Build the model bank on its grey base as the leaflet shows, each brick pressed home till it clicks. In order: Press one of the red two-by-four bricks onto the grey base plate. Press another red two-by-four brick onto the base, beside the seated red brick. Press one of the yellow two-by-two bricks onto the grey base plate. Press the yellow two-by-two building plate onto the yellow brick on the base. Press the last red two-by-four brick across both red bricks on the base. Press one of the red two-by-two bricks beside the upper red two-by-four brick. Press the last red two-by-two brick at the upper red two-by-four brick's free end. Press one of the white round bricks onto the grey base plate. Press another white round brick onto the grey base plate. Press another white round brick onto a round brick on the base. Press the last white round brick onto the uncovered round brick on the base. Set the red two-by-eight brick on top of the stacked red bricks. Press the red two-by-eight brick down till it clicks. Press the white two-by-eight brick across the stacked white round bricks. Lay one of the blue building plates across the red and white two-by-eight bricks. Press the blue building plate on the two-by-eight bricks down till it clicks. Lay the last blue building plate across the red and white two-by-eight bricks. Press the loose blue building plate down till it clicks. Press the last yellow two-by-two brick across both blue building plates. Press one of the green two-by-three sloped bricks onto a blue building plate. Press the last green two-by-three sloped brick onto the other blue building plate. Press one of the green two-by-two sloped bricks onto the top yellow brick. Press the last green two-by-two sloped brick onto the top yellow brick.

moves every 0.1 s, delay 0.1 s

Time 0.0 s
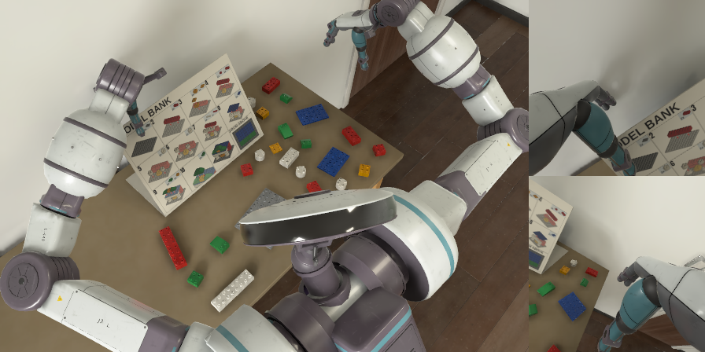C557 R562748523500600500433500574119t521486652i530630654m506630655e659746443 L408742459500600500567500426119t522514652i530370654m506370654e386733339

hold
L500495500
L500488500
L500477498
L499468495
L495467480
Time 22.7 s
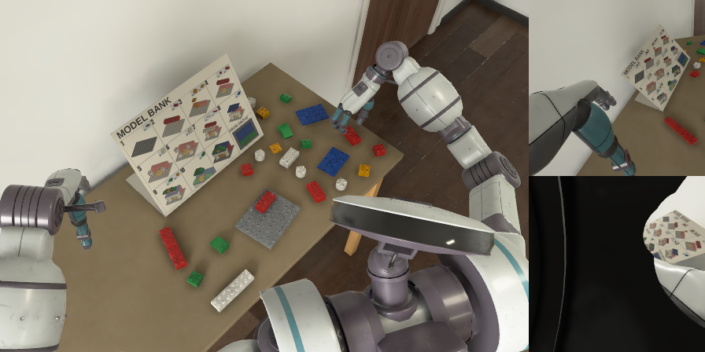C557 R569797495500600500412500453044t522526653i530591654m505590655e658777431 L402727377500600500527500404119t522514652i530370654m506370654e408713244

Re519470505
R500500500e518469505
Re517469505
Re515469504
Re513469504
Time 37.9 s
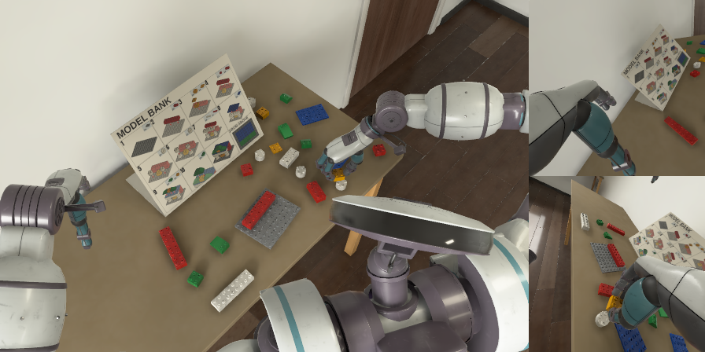C557 R552788441501600500402501479026t521536653i530582654m506582654e687712425 L402727377500600500527500404119t522514652i530370654m506370654e408713244

R445499467500473500500e437502537
R445501467499473501500e433506534
R445504467499473501500e430510531
R446506468499474501500e429511527 Le501498498
R448508468500475500500e428514522
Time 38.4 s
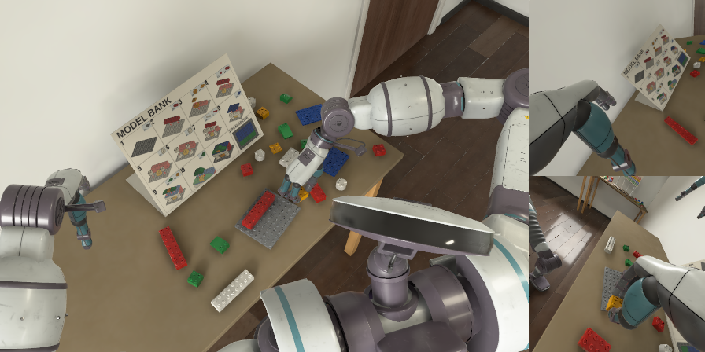C557 R521789423500600500426500433026t521536653i530582654m506582654e648714446 L402728377500600500527500404119t522514652i530370654m506370654e408714244

R456512473500479500500e438515516
R469521480500484500500e453517510
R483522490500491501500e474515505
R493519496e490511502
R500514499e497508500
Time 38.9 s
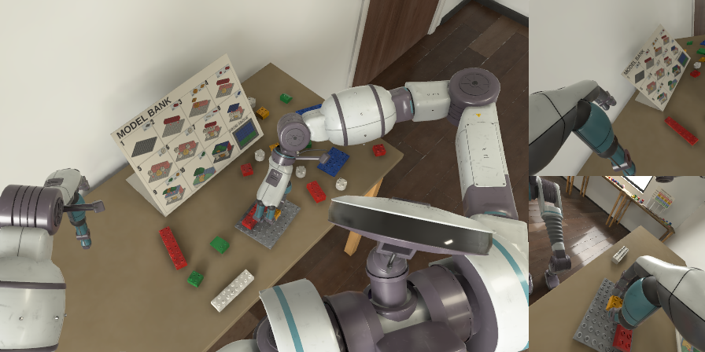C557 R507798415500600500444500417026t521536653i530582654m506582654e627721451 L402728377500600500527500404119t522514652i530370654m506370654e408713244

hold
R500501500500500500500t504526491
hold
hold
R499502501
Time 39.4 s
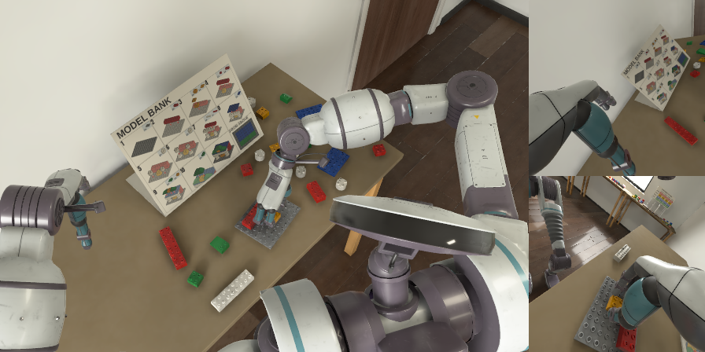C557 R507799415500600500444500417026t522536653i530582654m506582654e627722451 L402727377500600500527500404119t522514652i530370654m506370654e408712243

R499504500500501500500
R499505500
R500504500
R500504500
R500504500
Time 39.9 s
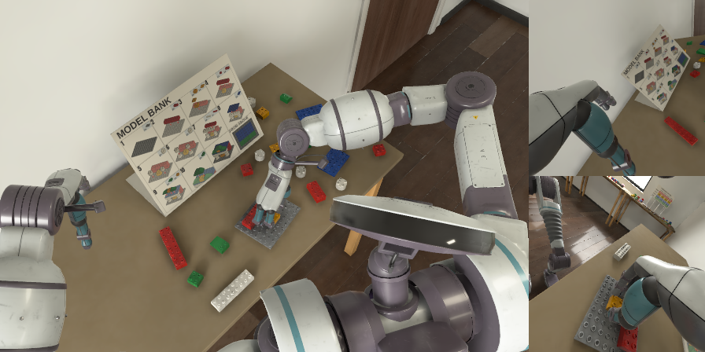C557 R506801415500600500443500418026t522536653i530582654m506582654e627723451 L402727377500600500527500404119t522514652i530370654m506370654e408712243

hold
hold
R500504500
R500507500
R500509500
R500510500
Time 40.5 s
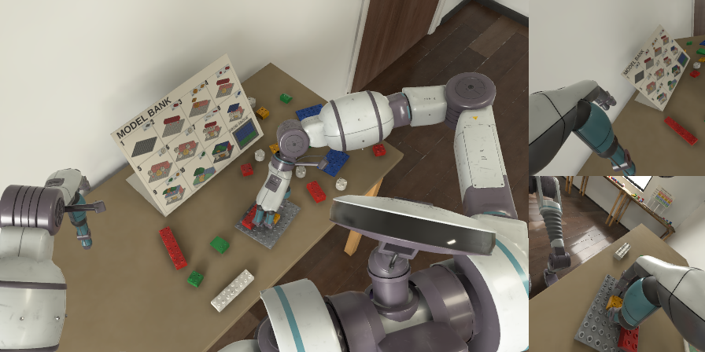C557 R506802415500600500443500418026t522536653i530582654m506582654e627724451 L402727376500600500527500404119t522514652i530370654m506370654e408712243

R500508500
R500508500
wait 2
R500504500t501514497i499491498m500496499
R500501500t500500501i500499500m500499500
R500501500t500499500i500501500m500501500
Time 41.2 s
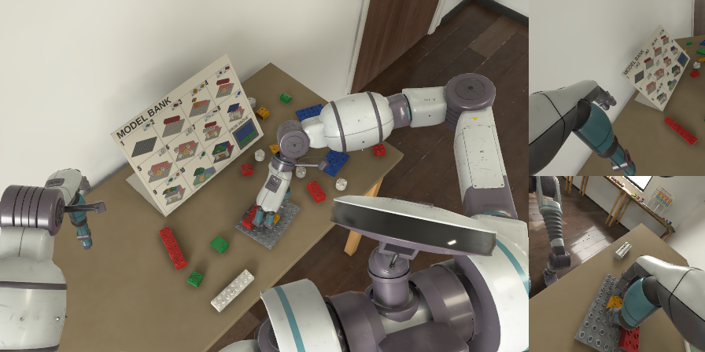C557 R506802415500600500443500418027t522534653i530582654m506582654e627724451 L402727376500600500527500404119t522514652i530370654m506370654e408712243

hold
Rt500500499i500501500m500501500
R500499500i500501500m500501500e500495500
R500495500t500499500i500502500m500502500 Le499504501
R500490500t500499500
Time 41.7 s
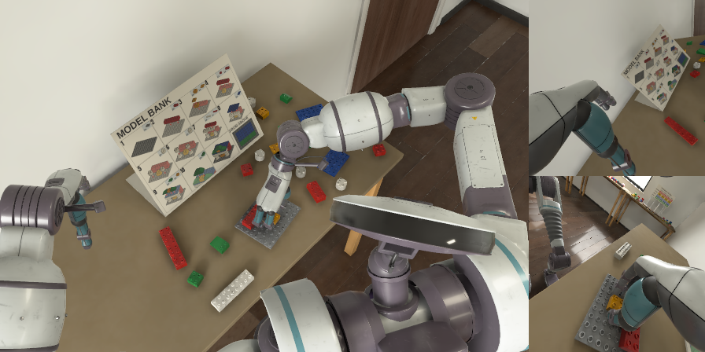C557 R506802415500600500443500418031t522533653i530584654m506584654e626723451 L402727377500600500527500404119t522514652i530370654m506370654e408712243

R500484500
R500480501t500498500
R500486500
Ri500501500m500501500
hold
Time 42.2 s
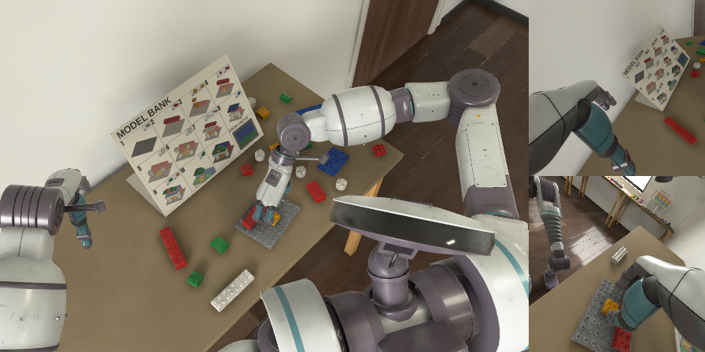C557 R506795415500600500443500418034t522531653i530585654m506585654e627720451 L402727376500600500527500404119t522514652i530370654m506370654e408713244

hold
hold
Rt499498501i499502501m500499500
Rt499489503i498513503m500490495
R500500500t499474502i495524502m501477475
Rt500468500i493535498m502471453
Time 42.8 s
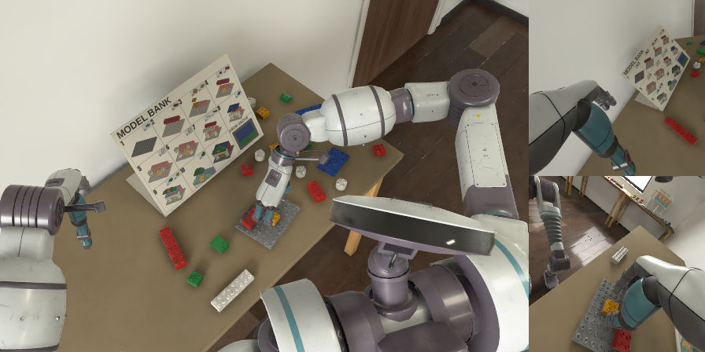C557 R506795415500600500443500418048t521519655i528600657m506573645e627721451 L402727377500600500527500404119t522514652i530370654m506370654e408713244

Rt501469497i494530496m502481451
Rt501480496m501493472
Rm501498489
Rt500496499m501500494
hold
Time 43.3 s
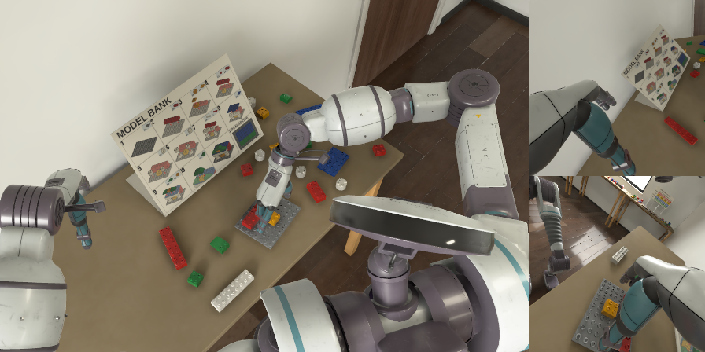C557 R506795415500600500443500418083t522487652i522628653m508554597e627720451 L402727377500600500527500404119t522514652i530370654m506370654e408713244

hold
R500495505500499500500t500508502i499497501e500495500
R500491511500497500500t500511501i499494501e499495500
R500488522500493500500t500510501i500491501e497498500
R500489532500489500500t500509500i500490501e494504501
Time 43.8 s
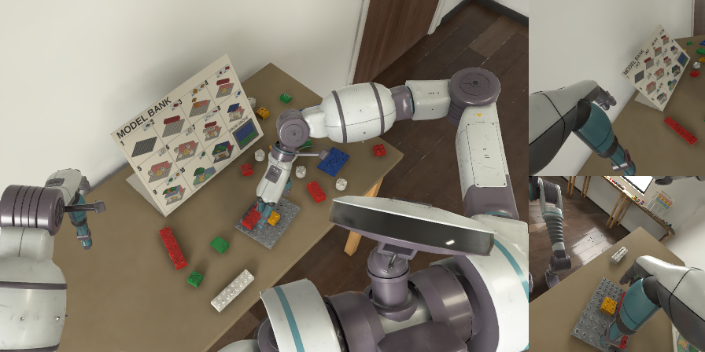C557 R506792419500600500447500415071t522497653i521621655m509554593e627719451 L402727376500600500527500404119t522514652i530370654m506370654e408713244

R500490544500486500500t500509500i500491500e489504501
R500493552500484500500t500510500i500490500e483506502
R499493559501482500500t500510500i500490500e476505502
R500498561501481499500t500509496i500490495e471506502
R499500563501481499500t501510489i501490489e466504501
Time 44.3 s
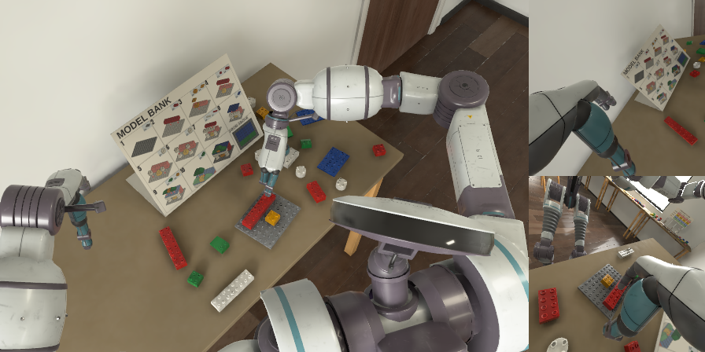C557 R507789441499600500470499405050t522510653i522606655m509554593e621722452 L402727377500600500527500404119t522514652i530370654m506370654e408713244

R500505562501481499500t502510485i502490485e462505500
R500509559501482499500t502507487i503491486e459506499
R500512555501483499500t501505490i501497492e459504497
R499513546502485499500t500506494i501497496
R499512537502488499500t500503498i500500501
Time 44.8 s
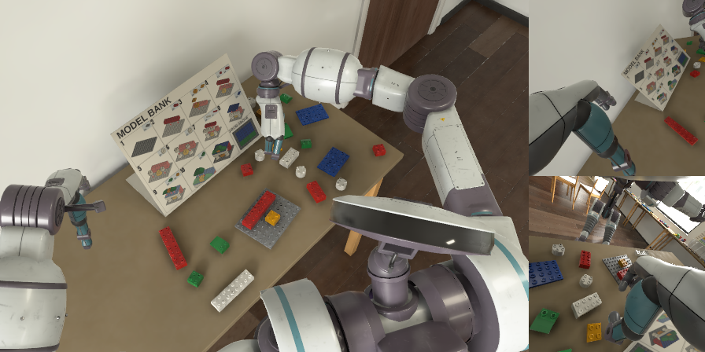C557 R507793473499600498503499400028t524524634i524592636m509554593e600726451 L402727377500600500527500404119t522514652i530370654m506370654e408713244

R500512525502492499500t501506499i501494500m500500497
R500511515502495499500t500499499i500499499m499500500
R500508507t500499501i500500499
Rt500499500i500501499
hold
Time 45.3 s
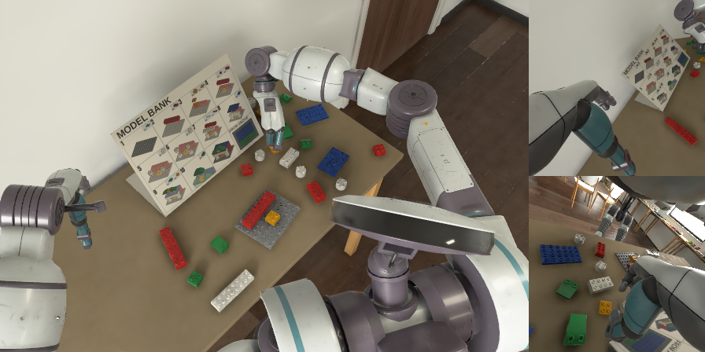C557 R507797480500600500511500401025t524526634i525590635m508554593e592729450 L402727377500600500527500404119t522514652i530370654m506370654e408713244

hold
hold
R502504500
R503509500
R503517500
R501521500e498508500
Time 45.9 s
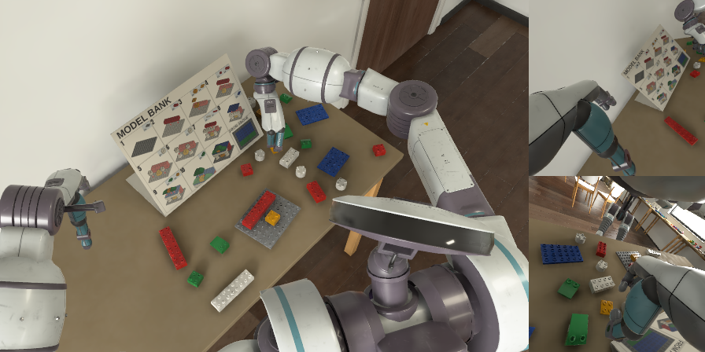C557 R508798480500600500511500401025t524527633i525589635m508554593e593730450 L402727377500600500527500404119t522514652i530370654m506370654e408713244

R500523500e498509499
R500521500t500502500i500499500e498509499
R501516500t500505500i501495501e498509500
R501510500t500509500i501492501e500505500
Rt500510500i501490500
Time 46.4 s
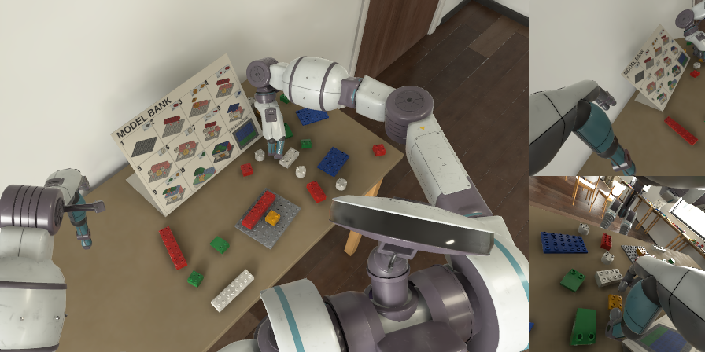C557 R508809480500600500511500401020t524530633i525586635m508554593e592735450 L402727377500600500527500404119t522514652i530370654m506370654e408713244

Rt500508500i501490500
R500500500t500501500i500499500
Rt500497498i500496497m501500499
Rt500500497i501494496m501499496
Rt501504497i502492496
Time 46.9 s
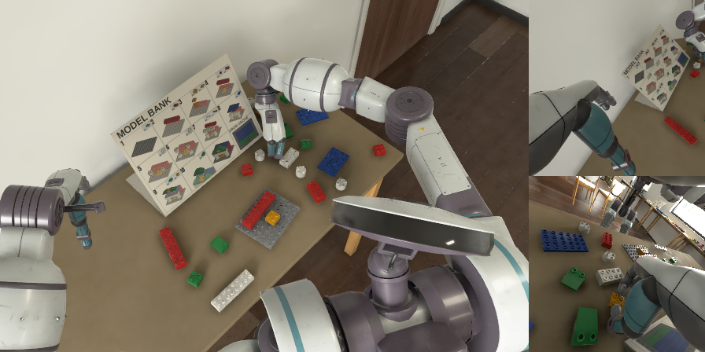C557 R508809480500600500511500401014t524533633i526580635m509554592e593735450 L402727377500600500527500404119t522514652i530370654m506370654e408713244

Ri501494498m500500496
Rt501509496i502491496m500500496
Rt500510495i501489495m500500496
Rt500514494i502485494m500500496
Rm500500496
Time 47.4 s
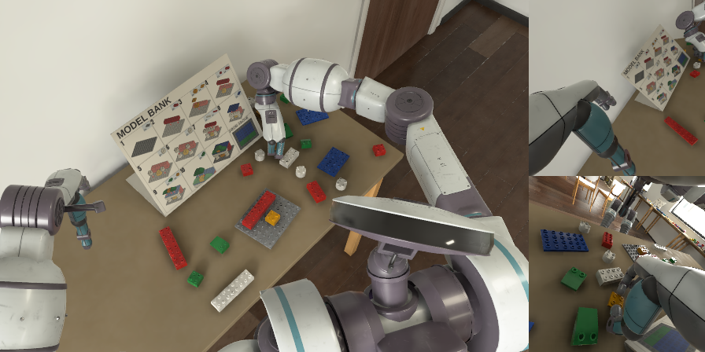C557 R508809480500600500511500401013t525534633i526580635m509554585e592735450 L402727377500600500527500404119t522514652i530370654m506370654e408713244

Rm500500496
Rm500500496
hold
R500499500m500501498
R500493500
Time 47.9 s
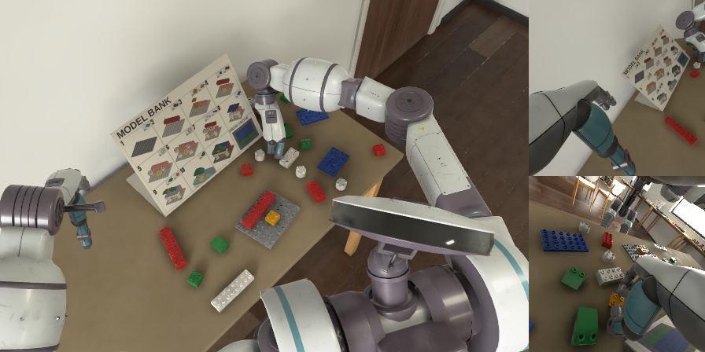C557 R508809480500600500511500401013t525534634i526580636m509554580e593735450 L402727377500600500527500404119t522514652i530370654m506370654e408713244

R500485500
R500473500
R500466496500502500500e507481502
R499465479500507500500e519479504
R498471460499514500500e535483504
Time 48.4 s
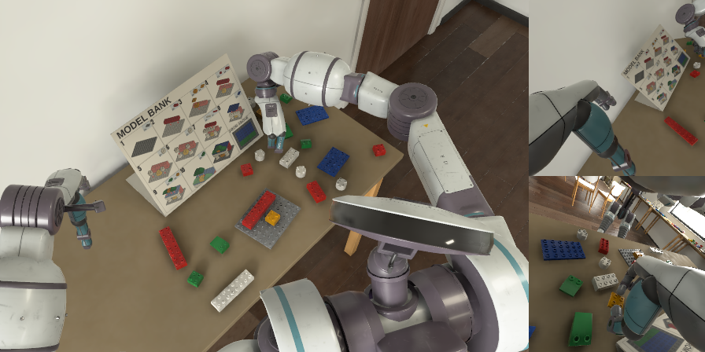C557 R508798479500600501509501400013t524534634i526579636m509555579e597728451 L402727377500600500527500404119t522514652i530370654m506370654e408713244

R498479446499518500500e543489504
R499485441499520500500e543493503
R498491437499521501500e540494502
R497494436499522501500e538494500
R497500435498522501500e533496499
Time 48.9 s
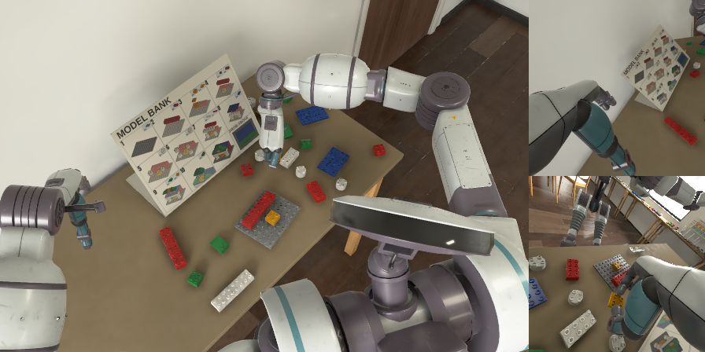C557 R507790451501600502477502403013t524534634i526579636m509555579e616722452 L402727377500600500527500404119t522514652i530370654m506370654e408713244

R498503436498521501500e530495498
R498508439498520501500e524496498
R498511444499519501500e518495498
R498517455499515501500e511500499
R499519468499511501500e508504500
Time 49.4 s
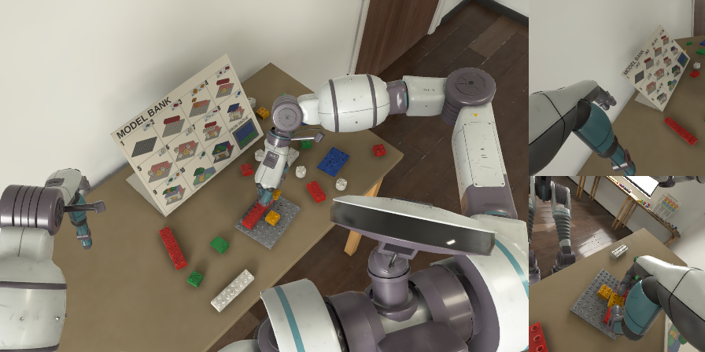C557 R505792424501600501448502415013t524534634i526579636m509555579e625719451 L402727377500600500527500404119t522514652i530370654m506370654e408713244

R499520483499506501500e502508500
R499517494e501508500
R499510499e500506500
R501506499e501506501
Re501501500
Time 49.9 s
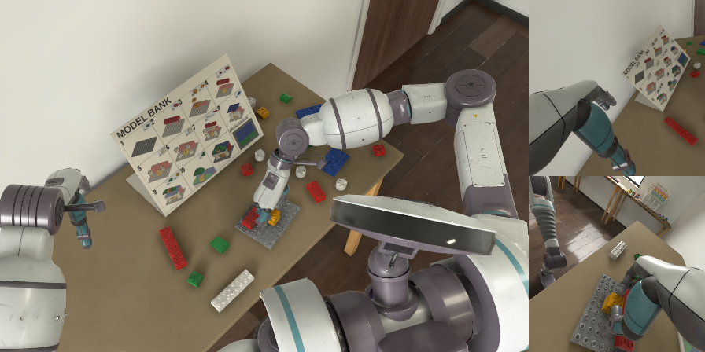C557 R505800415500600501439501420013t524534634i526579636m509555579e626722451 L402727377500600500527500404119t522514652i530370654m506370654e408713244

hold
hold
hold
hold
R499501501500501500500
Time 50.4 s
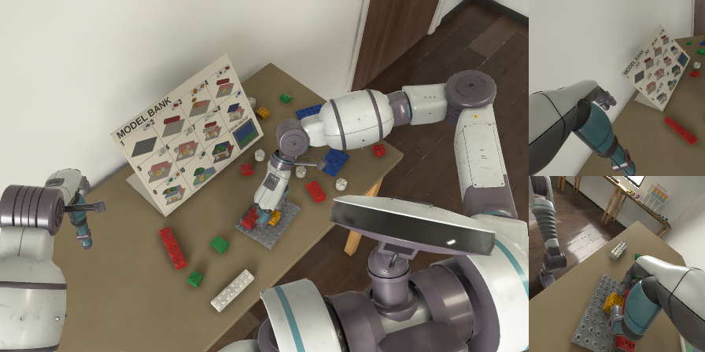C557 R505800415500600501440501420013t524534634i526579636m509555579e626722451 L402727377500600500527500404119t522514652i530370654m506370654e408713244

R499503501
R500504501
R500504500
R500504500
R500504500
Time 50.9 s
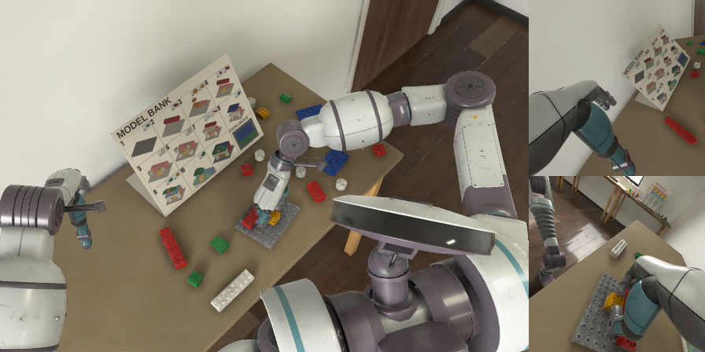C557 R505802415500600501439501421013t524534634i526579636m509555579e626723451 L402727377500600500527500404119t522514652i530370654m506370654e408713244

hold
R500501500
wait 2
R500504500
R500507500
R500509500
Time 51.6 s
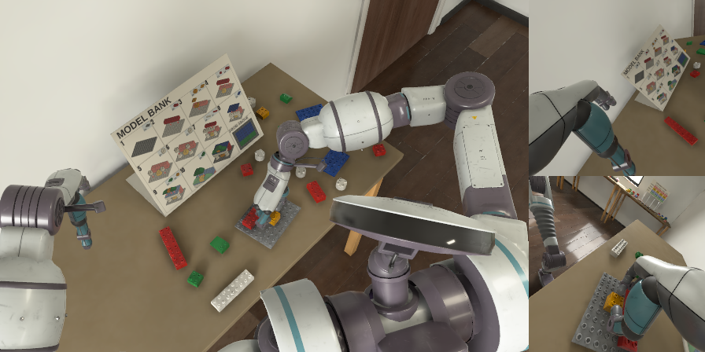C557 R505803415500600501439501421013t524534634i526580636m509555579e626723451 L402727376500600500527500404119t522514652i530370654m506370654e408713244

R500509500
R500509500
R500509500
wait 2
R500504500t500507498i501492497e498498500
R500501500t500501500i500499500
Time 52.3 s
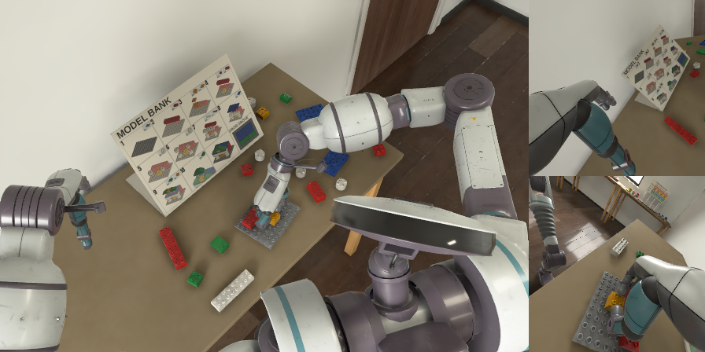C557 R505804415500600501439501421013t524534633i526580636m509555579e626724451 L402727376500600500527500404119t522514652i530370654m506370654e408713244

R499500500t500499500i500501500
hold
Rt500498500i500502500
R500499500
R500493500m500500501
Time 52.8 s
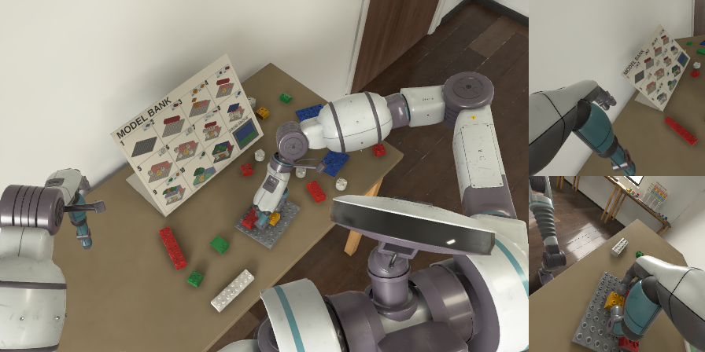C557 R505804415500600501439501421016t524532633i526582636m509555579e626723451 L402727377500600500527500404119t522514652i530370654m506370654e408713244

R500486500t500501500i500502500m500499507
R500477500t500502500m500500507
R501473500i500501500m500500508e502484499
R501480500i500500499m500500507
Rm500500506
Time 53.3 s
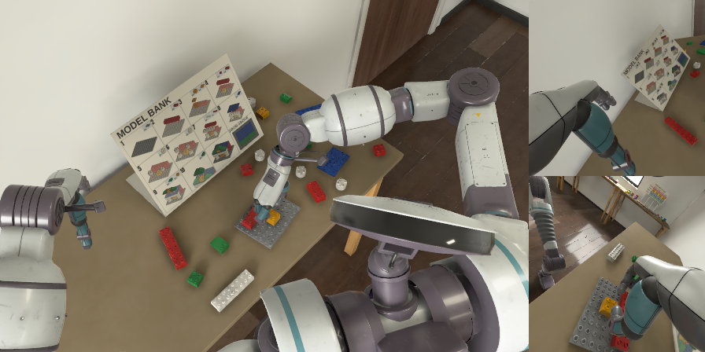C557 R505794415500600501439501421015t524534633i526583636m509554589e627718451 L402727376500600500527500404119t522514652i530370654m506370654e408713244

hold
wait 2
Ri500500501
Rt500497504i499505507m499500505
Rt500484515i499519517m499503525
Rt501472519i501535517m497529550
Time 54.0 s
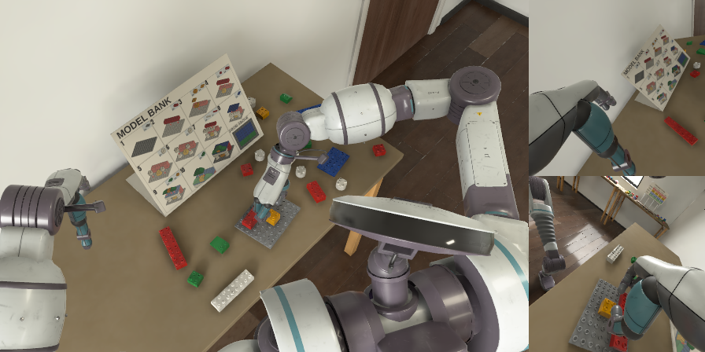C557 R505794415500600501439501421018t524532636i525587641m508554596e627718451 L402727377500600500527500404119t522514652i530370654m506370654e408713244

Rt499461513i503534510m497566553
Rt499469504i505525501m499562533
Rt497482498m501540509
Rm501520500
Rm500511500
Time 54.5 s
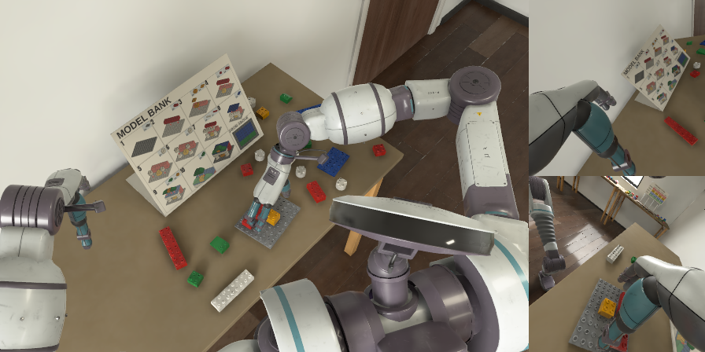C557 R505794415500600501439501421117t523488652i529629654m506622655e627718451 L402727377500600500527500404119t522514652i530370654m506370654e408713244

hold
R501497501t499509502i500497501m500494500
R505493504500502500500t500513502i500494501m500489500
R512490510500505500500t500514501i500491501m500489500
R522489517500509500500t500512500i500490500m500490500e531493495
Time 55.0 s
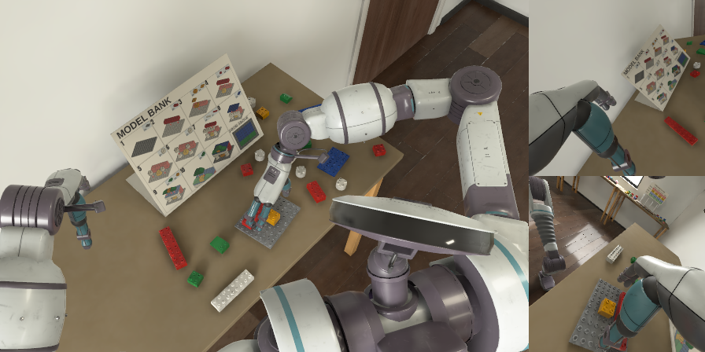C557 R506792416500600501437501422106t522497653i529624655m506621655e630717451 L402727377500600500527500404119t522514652i530370654m506370654e408713244

R531491524500512500500t500511500i500490500m500490500e543492491 Le500500501
R539495531500515500500t500511500i500490500m500490500e552494488
R544499535500517500500t500511500i500490500m500490500e556496484 Le501496498
R545508535499517500500t500511500i501490500m500489500e556501482
R540509533500516500500t500510500i501489500m500489500e548500482
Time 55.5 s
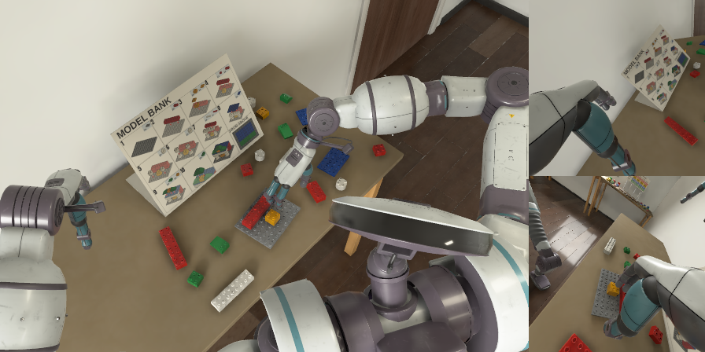C557 R524789430500600500421500439072t522514653i529608655m506606655e655715444 L402727377500600500527500404119t522514652i530370654m506370654e408713244

R534515526500513500500t500509500i500489500m500489500e537505485
R525515519500510500500t500506500i500489500m500495500
R515512513500506500500t500501500i500495500m500495500
R508510507500504499500t500502500i500495500m500496500
Rt500503499i500496499m500497499
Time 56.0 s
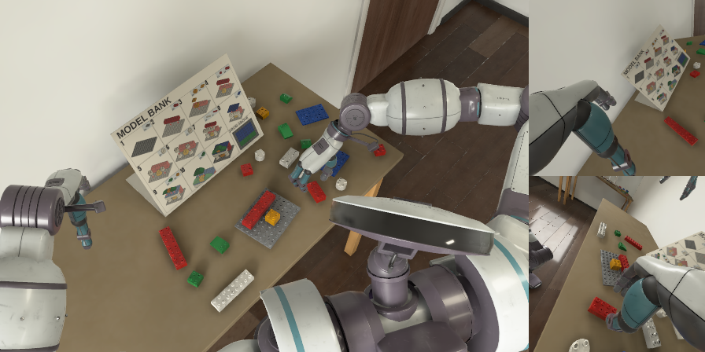C557 R537795440499600500411499454049t522524653i530593655m506594655e667717439 L402727377500600500527500404119t522514652i530370654m506370654e408713244

Rt500499500i500498500m500499500
R500500500t500501500i500498500m500499500
Rt500507499i500495499m500497499
Rt500501500i500499500m499500500
Ri500502500
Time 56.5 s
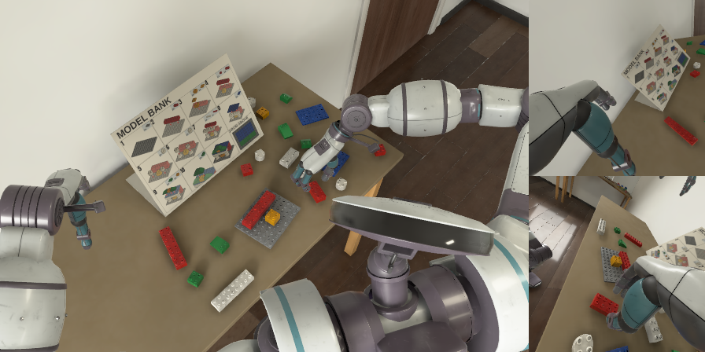C557 R538797441500600500410500456039t522529653i530587654m506589654e668718439 L402727377500600500527500404119t522514652i530370654m506370654e408713244

R500500499m500501501
R501504496
R503508493
R504514492
R504517493t500501500i500499500m500498500e503505499
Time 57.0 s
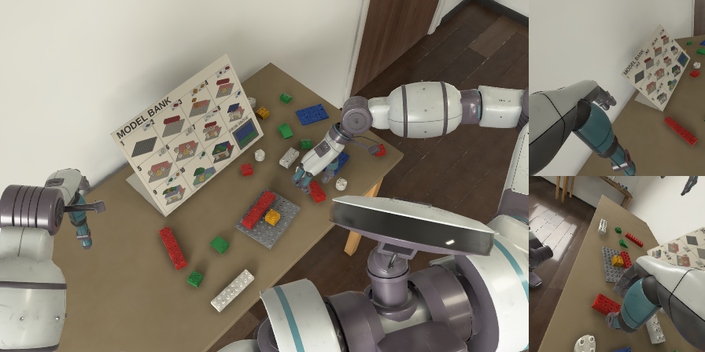C557 R538799439500600500410500456044t521526653i530590654m506590655e669719438 L402727377500600500527500404119t522514652i530370654m506370654e408713244

R503515495t500505500i500496500m500495500e500504500
R501509498t500508500i500492500m500491500e500503500
R500504500t500510500i500490500m500490500e501502500
Rt500503500i500496500m500494499
Rt500499500i500501500m500499499
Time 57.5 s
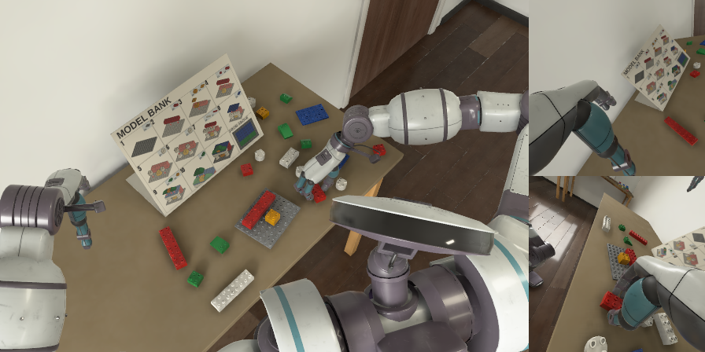C557 R539804438500600500410500456028t522533653i530582655m506582655e669720438 L402727377500600500527500404119t522514652i530370654m506370654e408713244

Rt501509497i500495498m500497498
Rt502521494i500487496m500493497
Rt502529491i499482495m500490497
Rt502527492
R500497500m500490497
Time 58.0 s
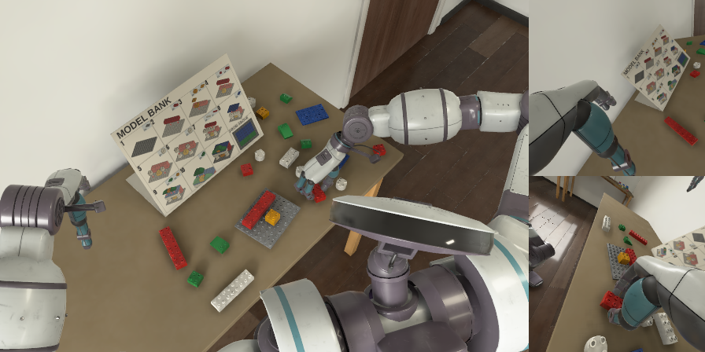C557 R539804438500600500410500456026t522535653i530581654m506581654e669720438 L402727377500600500527500404119t522514652i530370654m506370654e408713244

R500490500i500482494
R499481499500501500500m501490496
R495472498500503500500e502483498
R487470495500509500500e495476500
R473473490500518500500e486468504
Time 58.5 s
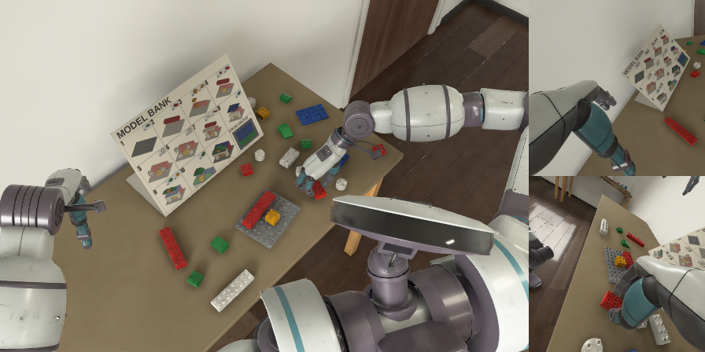C557 R539797438500600500410500457026t522535653i530581654m506581654e669717438 L402727377500600500527500404119t522514652i530370654m506370654e408713244

R464481485500524500500
R462486485500525500500
R464490485500524501500
R465494485500523501500e469489510
R464497485501524500500e468512515
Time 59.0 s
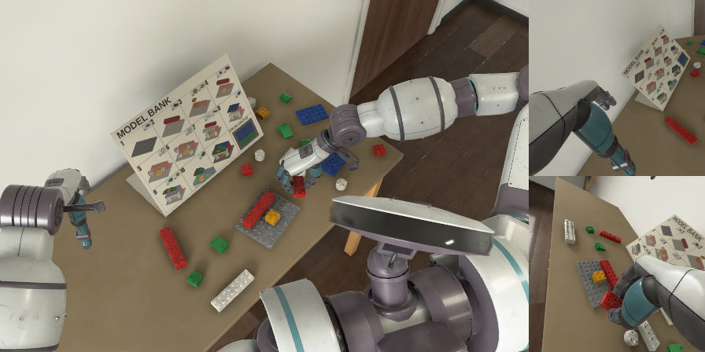C557 R521787431500600500400500497026t522535653i530581654m506581654e654700442 L402727377500600500527500404119t522514652i530370654m506370654e408713244

R462501486501525500500e465532518 Le500501500
R459503486501526501500e458538519
R458507484500527501500 Le499505503
R462508486501524501500
R470512489502519501500
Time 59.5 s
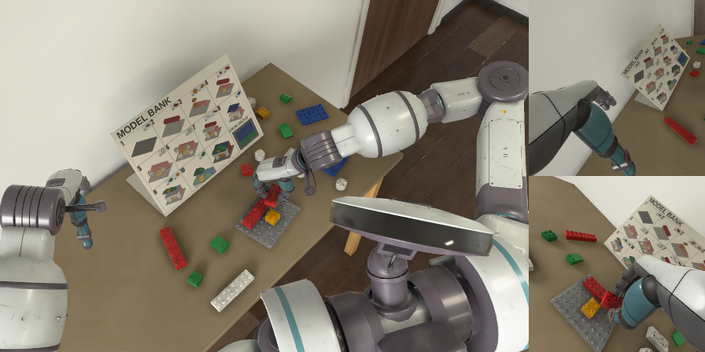C557 R502788424501600499408501540025t522535653i530581654m506581654e632712450 L402727377500600500527500404119t522514652i530370654m506370654e408713244

R483518492501512500500
R492516497
R498510500
hold
hold
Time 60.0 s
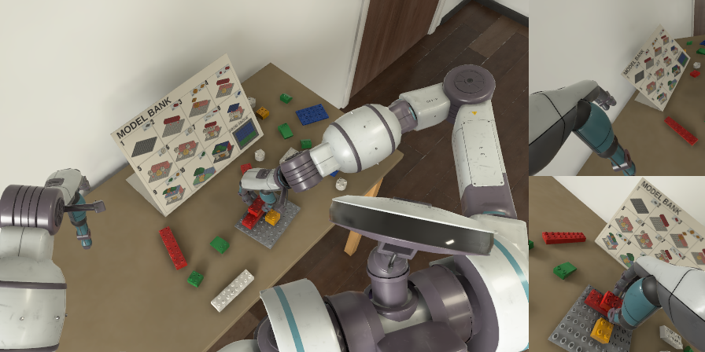C557 R495795421500600500415501552025t522535653i530581654m506581654e624717451 L402727377500600500527500404119t522514652i530370654m506370654e408713244

hold
R500501500
hold
hold
hold
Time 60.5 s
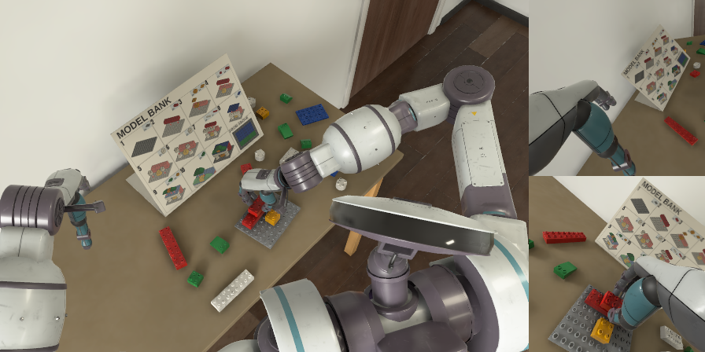C557 R495795421500600500415500552025t522535653i530581654m506581654e624718451 L402727377500600500527500404119t522514652i530370654m506370654e408713244

R500501500
hold
hold
hold
R500501501500501500500
R500502501500502500500
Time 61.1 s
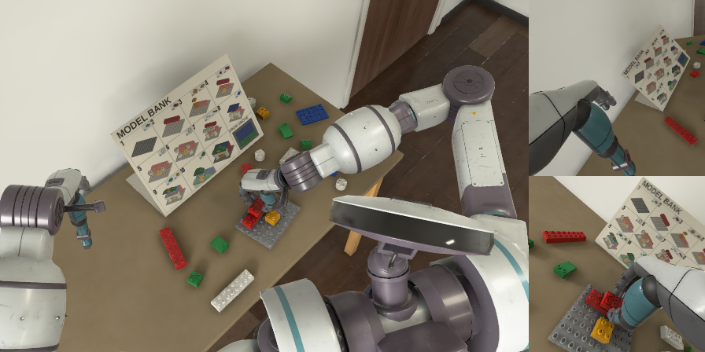C557 R495795421500600500415500552025t522535653i530581654m506581654e624718451 L402727377500600500527500404119t522514652i530370654m506370654e408713244

R500503501
R500503500
R500504500
R500504500
R500503500
